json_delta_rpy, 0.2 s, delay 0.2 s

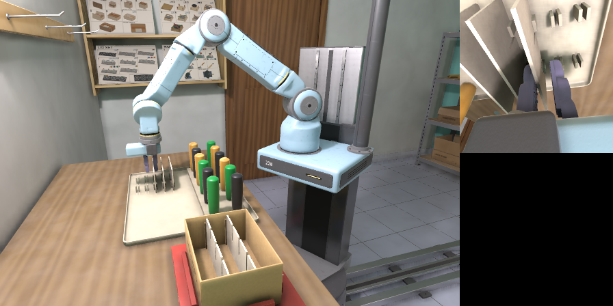R 539 -260 68, 0 0 -100, 87 -50 0, 15. Camera 996 536 427, -68 -66 -33, -69 72 -2

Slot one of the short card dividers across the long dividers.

{"arm": {"position": {"x": -0.1, "y": -0.1, "z": 4.8}, "grip": 0.00}}
